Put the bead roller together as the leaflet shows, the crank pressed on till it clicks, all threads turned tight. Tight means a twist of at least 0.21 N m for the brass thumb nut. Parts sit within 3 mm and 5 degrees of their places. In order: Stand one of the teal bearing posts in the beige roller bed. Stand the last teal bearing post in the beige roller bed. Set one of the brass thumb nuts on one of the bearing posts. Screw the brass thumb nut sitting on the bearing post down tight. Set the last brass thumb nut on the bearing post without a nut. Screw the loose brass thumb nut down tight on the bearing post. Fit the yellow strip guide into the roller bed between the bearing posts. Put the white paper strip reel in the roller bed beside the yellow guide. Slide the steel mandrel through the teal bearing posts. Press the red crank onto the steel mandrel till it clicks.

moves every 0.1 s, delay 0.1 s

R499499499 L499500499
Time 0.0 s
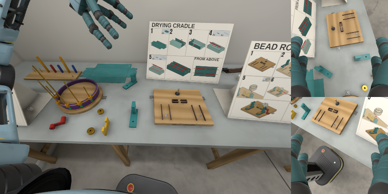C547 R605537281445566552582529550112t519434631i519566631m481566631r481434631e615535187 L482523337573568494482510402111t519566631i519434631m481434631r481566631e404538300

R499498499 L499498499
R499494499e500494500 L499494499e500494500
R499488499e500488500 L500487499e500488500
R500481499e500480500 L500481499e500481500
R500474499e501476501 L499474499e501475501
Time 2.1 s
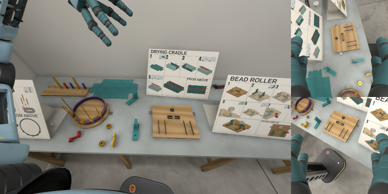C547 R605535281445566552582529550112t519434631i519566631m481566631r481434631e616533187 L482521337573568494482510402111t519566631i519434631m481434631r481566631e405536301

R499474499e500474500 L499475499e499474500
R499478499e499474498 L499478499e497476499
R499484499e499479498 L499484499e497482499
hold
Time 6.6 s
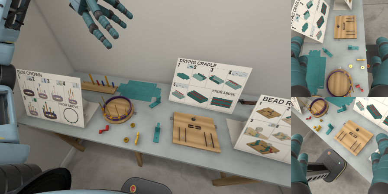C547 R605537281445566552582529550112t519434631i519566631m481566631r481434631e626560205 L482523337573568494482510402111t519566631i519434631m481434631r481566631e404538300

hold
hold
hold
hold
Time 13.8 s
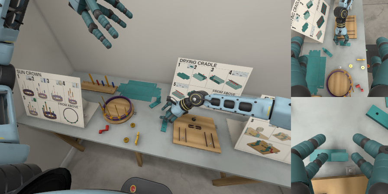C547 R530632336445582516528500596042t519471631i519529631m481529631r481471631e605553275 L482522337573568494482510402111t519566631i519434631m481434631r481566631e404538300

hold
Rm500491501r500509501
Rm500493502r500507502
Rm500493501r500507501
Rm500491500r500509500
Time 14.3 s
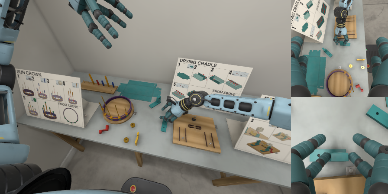C547 R530632336445582516528500596042t519471631i519529631m481523633r481477633e605553275 L482522337573568494482510402111t519566631i519434631m481434631r481566631e404538300

Rm500490499r500510499
Rm500490499r500510499
Rm500489498r500511498
Rr500511498
Rm500489498
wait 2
R500490499
R500479498
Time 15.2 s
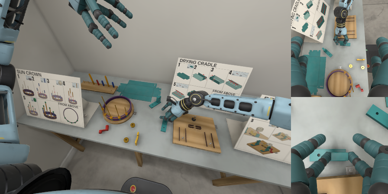C547 R530631336445582516528500596042t519471631i519529631m481521634r481479634e605553275 L482522337573568494482510402111t519566631i519434631m481434631r481566631e404538300

R498468491
R500463482500499500500
R515468475e520481478
R534477473500498500500e528488468
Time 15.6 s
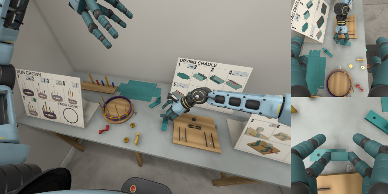C547 R530622333445582516528500596042t519471631i519529631m481521634r481479634e609546271 L482522337573568493482510402111t519566631i519434631m481434631r481566631e404538300

R550485473500498500500e532497461
R558491475500497500500e533502455
R561494476
R562495477499497500500
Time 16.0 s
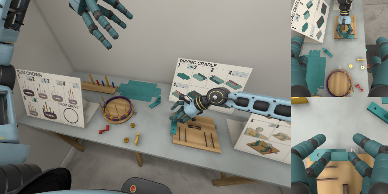C547 R545617325445582516526499597042t519471631i519529631m481521634r481479634e619546257 L482523337573568493482510402111t519566631i519434631m481434631r481566631e404538300

R562495478499497500500
R563495479499497500500
R562497479
R561498479499498500500
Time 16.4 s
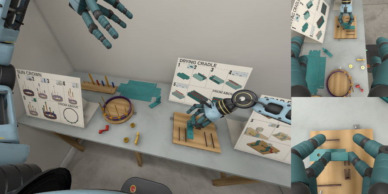C547 R565616319444582514523499597042t519471631i519529631m481521634r481479634e626549242 L482522337573568493482510402111t519566631i519434631m481434631r481566631e404538300

R556500480499498500500
R550503483e504503477
R535509488
R521514493500499499500
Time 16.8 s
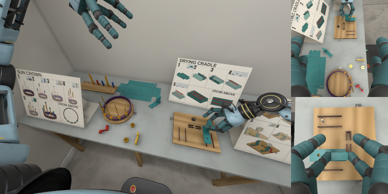C547 R582616313443581513522500598042t519471631i519529631m481521634r481479634e628551233 L482522337573568494482510402111t519566631i519434631m481434631r481566631e404538300

R509513496
hold
hold
hold
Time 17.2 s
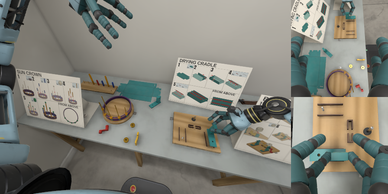C547 R586620312444582512521500598042t519471631i519529631m481521634r481479634e628552233 L482522337573568493482510402111t519566631i519434631m481434631r481566631e404538300

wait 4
R499500500
hold
hold
R499499499
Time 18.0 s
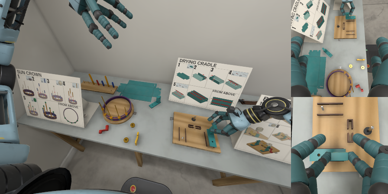C547 R586620312444582512521500598042t519471631i519529631m481521634r481479634e628552233 L482522337573568494482510402111t519566631i519434631m481434631r481566631e404538300

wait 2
R500501499499500500500
R501504500
R501506500
R501507500499500500500
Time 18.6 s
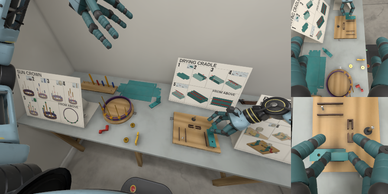C547 R586621312444582511521501598042t519471631i519529631m481521634r481479634e628552234 L482522337573568494482510402111t519566631i519434631m481434631r481566631e404538300

R501506500
R500505500
hold
R499502500
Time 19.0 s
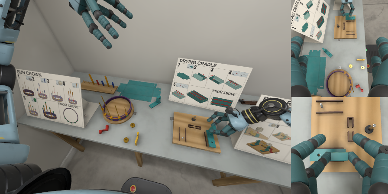C547 R586623313444582511521501598042t519471631i519529631m481521634r481479634e628552235 L482522337573568494482510402111t519566631i519434631m481434631r481566631e404538300

R499501499e500504501
R499501498
R500501498
R500501499
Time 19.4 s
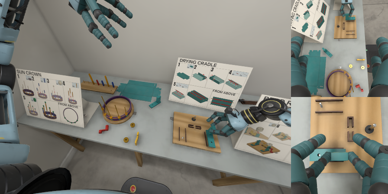C547 R586623313444582511521501598042t519471631i519529631m481521634r481479634e628552235 L482522337573568494482510402111t519566631i519434631m481434631r481566631e404538300

R499504499500499498500
R497506500499499495500
R495507500499500493500
R495506500499500493500
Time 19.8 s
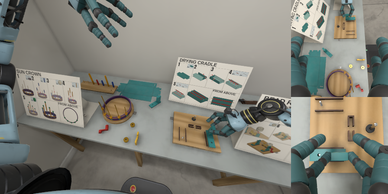C547 R586624313446584510520501598042t519471631i519529631m481521634r481479634e628552236 L482522337573568494482510402111t519566631i519434631m481434631r481566631e404538300

R495504500499500495500
hold
R499502499500500501500
R502502499501500504500
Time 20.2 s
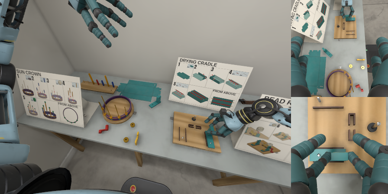C547 R584626313451586509520501598042t519471631i519529631m481521634r481479634e627552237 L482522337573568494482510402111t519566631i519434631m481434631r481566631e405538300

R504502498502500507500
R505502498502500507500
R504502498
R502502499501500503500
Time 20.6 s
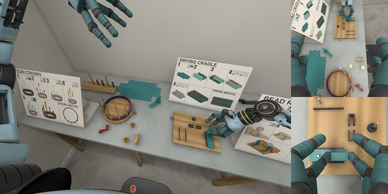C547 R585626313446583510520501598042t519471631i519529631m481521634r481479634e628553236 L482522337573568494482510402111t519566631i519434631m481434631r481566631e405538300

hold
hold
hold
hold
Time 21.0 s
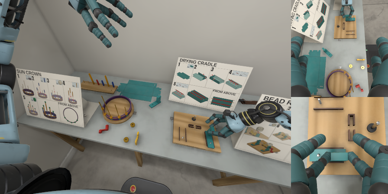C547 R586627313443582511520501598042t519471631i519529631m481521634r481479634e628553236 L482522337573568494482510402111t519566631i519434631m481434631r481566631e405538301

R500497499
R500493499
R499489499
R499486499
R499485499
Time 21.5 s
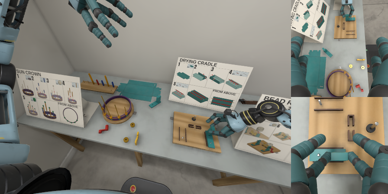C547 R586624312443582511520501598042t519471631i519529631m481521634r481479634e628553235 L482522337573568493482510402111t519566631i519434631m481434631r481566631e404538300

R499485499
R499490499499500500500
hold
R500497499
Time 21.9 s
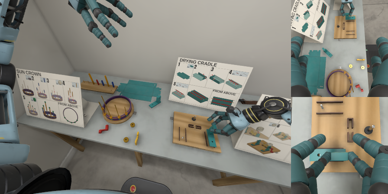C547 R586621313443582511520501598042t519471631i519529631m481521634r481479634e628552234 L482522337573568494482510402111t519566631i519434631m481434631r481566631e405538300

hold
hold
hold
R500501499
R500503499
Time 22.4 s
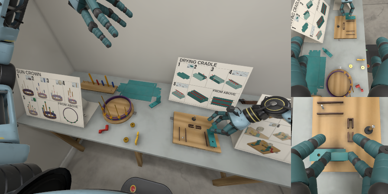C547 R586620313443582510520502598042t519471631i519529631m481521634r481479634e628552234 L482522337573568494482510402111t519566631i519434631m481434631r481566631e405538300

R500505500
R500505500
hold
R500502499
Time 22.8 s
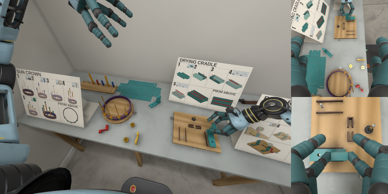C547 R586622313443582510520502598042t519471631i519529631m481521634r481479634e628553235 L482522337573568494482510402111t519566631i519434631m481434631r481566631e404538300

R500501498
R499501498
R499501498
R498502499501500501500
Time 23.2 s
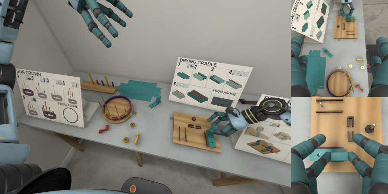C547 R586623313443582510520502598042t519471631i519529631m481521634r481479634e628553235 L482522337573568494482510402111t519566631i519434631m481434631r481566631e404538300

R499504500501500503500e500509500 Le500500501
R501506499501500506500e499519496
R502507499501500507500e499528493
R505506497502500507500e498533490 Le499498499
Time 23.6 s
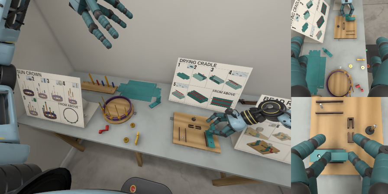C547 R586625313439579511520502598042t519471631i519529631m481521635r481479634e628558234 L482523337573568494482510402111t519566631i519434631m481434631r481566631e404539300

R506504497e498527491
R506503497501501502500e498518493
R502502499500501498500
R498502500499501495500
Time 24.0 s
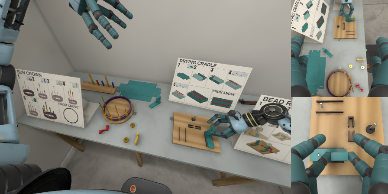C547 R588627312437577512520501598042t519471631i519529631m481521634r481479634e627565231 L482523337573568494482510402111t519566631i519434631m481434631r481566631e404538300

R495503501499500493500
R494504501499500493500
hold
hold
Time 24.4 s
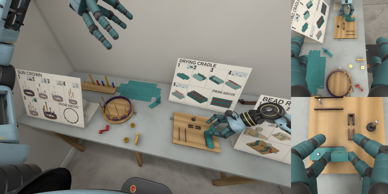C547 R587627313443581511520501598042t519471631i519529631m481521634r481479634e627566232 L482523337573568494482510402111t519566631i519434631m481434631r481566631e404538300

R497502500500500499500
hold
hold
hold
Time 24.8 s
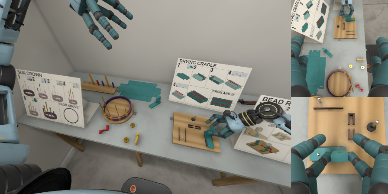C547 R587628313444582511520501598042t519471631i519529631m481521634r481479634e627566233 L482523337573568494482510402111t519566631i519434631m481434631r481566631e404538300

R498497500
R498493499
R499489499
R499486499
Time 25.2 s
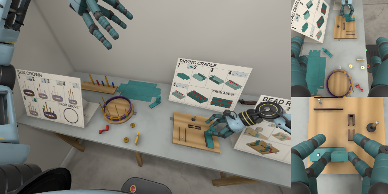C547 R586626313443582511520501598042t519471631i519529631m481521634r481479634e627565232 L482523337573568493482510402111t519566631i519434631m481434631r481566631e404538300

R499485499
R499486499
R500490499
hold
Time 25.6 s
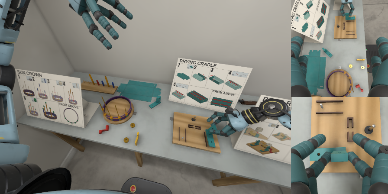C547 R586622313443582511520501598042t519471631i519529631m481521634r481479634e628564232 L482523337573568494482510402111t519566631i519434631m481434631r481566631e404538300

hold
hold
hold
R498502499499502494500
R496505500498503490500
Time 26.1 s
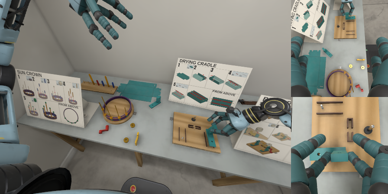C547 R586622313443582511520501598042t519471631i519529631m481521634r481479634e628564231 L482523337573568494482510402111t519566631i519434631m481434631r481566631e404538300

R496506500498503490500
R497506500
hold
R499503499
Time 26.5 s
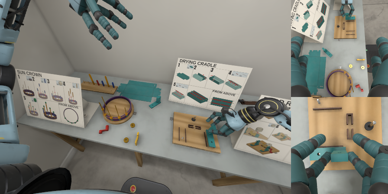C547 R586624313452587511523501597042t519471631i519529631m481521634r481479634e627564232 L482523337573568494482510402111t519566631i519434631m481434631r481566631e404538300

hold
R499501498
R500501498
R500501499500500499500
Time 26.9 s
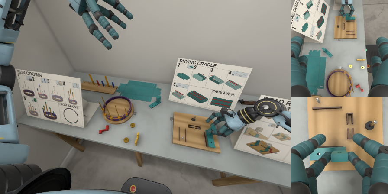C547 R585624313452587511523501597042t519471631i519529631m481521634r481479634e627564232 L482523337573568494482510402111t519566631i519434631m481434631r481566631e404538300

R499504499499500497500
R496506500499500494500
R495507500499500493500
R495506501499500493500
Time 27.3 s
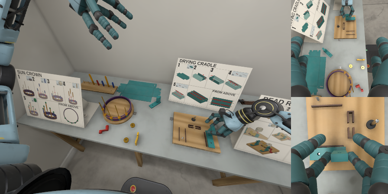C547 R585626313456589510523501597042t519471631i519529631m481521634r481479634e627565234 L482523337573568494482510402111t519566631i519434631m481434631r481566631e404538300

R496504500
R497503500
R499502499500500501500
R502503499501500504500
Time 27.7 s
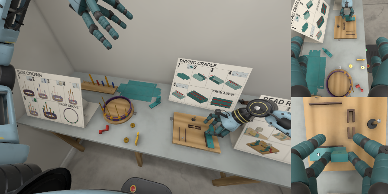C547 R584627313459591509523500597042t519471631i519529631m481521634r481479634e627565235 L482523337573568494482510402111t519566631i519434631m481434631r481566631e404538300

R504504498501500507500
R504505498502500507500
R503505498501500506500
hold
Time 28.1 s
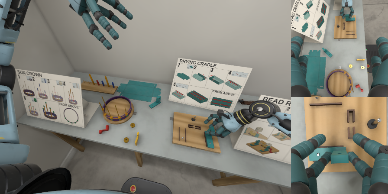C547 R585629313454588511523501597042t519471631i519529631m481521634r481479634e627566234 L482523337573568494482510402111t519566631i519434631m481434631r481566631e404538300

hold
hold
hold
R500496499
R500491499
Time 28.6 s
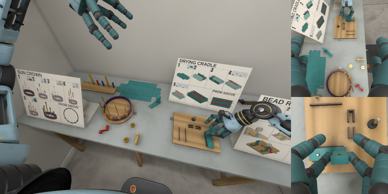C547 R586629313452587511523501597042t519471631i519529631m481520634r481480634e627566233 L482523337573568494482510402111t519566631i519434631m481434631r481566631e404538300

R499487499
R499485499
R499485499
R500486499
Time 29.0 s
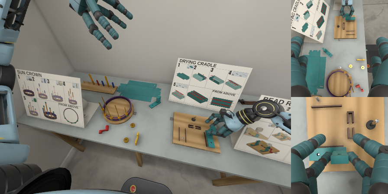C547 R585625313452587511524501597042t519471631i519529631m481521635r481479634e627564232 L482523337573568493482510402111t519566631i519434631m481434631r481566631e404538300

R500490499
hold
hold
hold
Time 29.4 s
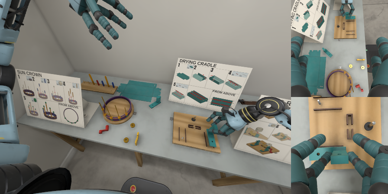C547 R585622313452587511523501597042t519471631i519529631m481521635r481479634e627564232 L482523337573568494482510402111t519566631i519434631m481434631r481566631e404538300

hold
R499502500499500498500
R498504500499501496500
R497505501498501495500
R497506501498501494500
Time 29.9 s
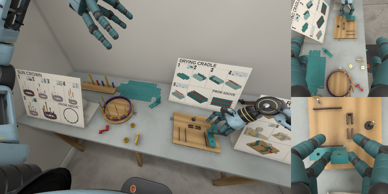C547 R585623313455589510524501597042t519471631i519529631m481521635r481479634e627564233 L482523337573568494482510402111t519566631i519434631m481434631r481566631e404538300

R498506500
R499505499
R499503499
R500502499
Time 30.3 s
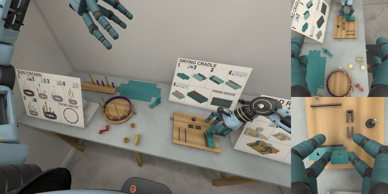C547 R585625313458590509525502597042t519471631i519529631m481521635r481479634e627565234 L482523337573568494482510402111t519566631i519434631m481434631r481566631e404538300

R500501499
R500501499
R499501499
R499502499
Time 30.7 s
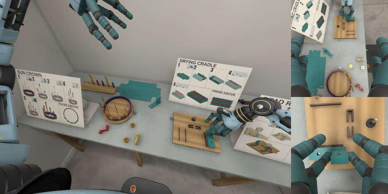C547 R585626313458590509525502597042t519471631i519529631m481521635r481479634e627565234 L482523337573568494482510402111t519566631i519434631m481434631r481566631e404538300

R500504499500500503500
R502505498501500506500
R504506498501500507500
R504505498502500506500
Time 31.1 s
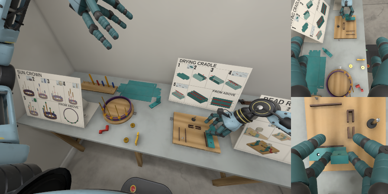C547 R585627313455589509524502597042t519471631i519529631m481521635r481479634e627566234 L482523337573568494482510402111t519566631i519434631m481434631r481566631e404538300

R504504499501500504500
hold
R500502499500500499500
R498502499499500496500
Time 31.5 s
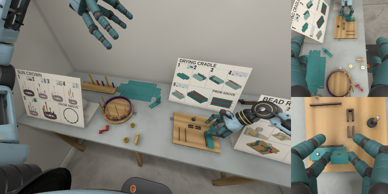C547 R586628313451587510524503597042t519471631i519529631m481521635r481479634e627566233 L482523337573568494482510402111t519566631i519434631m481434631r481566631e404538300

R496503500499500493500
R495503500499500493500
R495502500499500494500
hold
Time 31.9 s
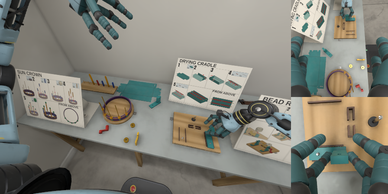C547 R585630313457590509525502597042t519471631i519529631m481521635r481479634e627566235 L482523337573568494482510402111t519566631i519434631m481434631r481566631e404538300

R499501500
hold
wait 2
Rm500495499r500506499
Rm500501500r500501500
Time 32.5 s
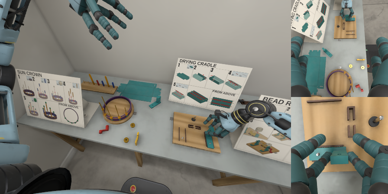C547 R585630313459591509524502597042t519471631i519529631m481522635r481478635e627566235 L482523337573568494482510402111t519566631i519434631m481434631r481566631e404538300

R500500499t500498500i500502500m500502500r500498500
Rt500495500i500505500m500504499r500496499
R500499499t500496500i500504500m500504499r500495499
R499496499t500501500i500499500
R498488500t500504500m500510498r500490498
R494480504500501500500m500507498r500494498
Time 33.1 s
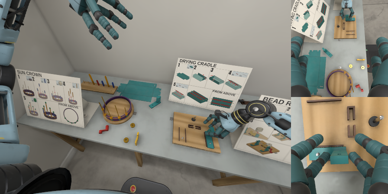C547 R585630313459591509524502597048t519467631i519532631m481525634r481474634e627566235 L482523337573568493482510402111t519566631i519434631m481434631r481566631e404538300

R483478516501504502500m500504498r500497498
R471482528501507503500m500500498
R461487539502510505500m500498499r500502499e489507536
R455490544503512506500
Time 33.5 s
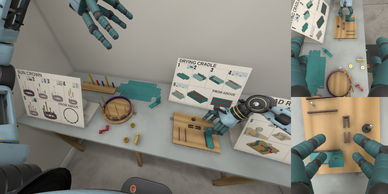C547 R579623319457590511529502596042t519471631i519529631m481530631r481470632e625567242 L482523337573568494482510402111t519566631i519434631m481434631r481566631e404538300

R452492546504514507500
R451493547504516507500
R451494547505517508500
R451494547506517508500
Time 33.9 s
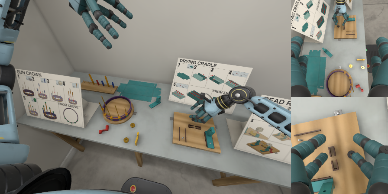C547 R564621334453586520543502590042t519471631i519529631m481530631r481471631e619570254 L482522337573568494482510402111t519566631i519434631m481434631r481566631e404538300

R451494547506518508500
R450495547507518507500
R450495547507518507500
R450496547508517506500
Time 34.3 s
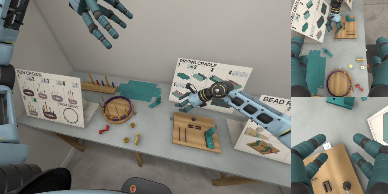C547 R548619350452581534560502580042t519471631i519529631m481529631r481471631e610573265 L482522337573568494482510402111t519566631i519434631m481434631r481566631e404538300

R451496547507517506500
R452497546507516505500
R454498543507514505500
R459501538506511504500
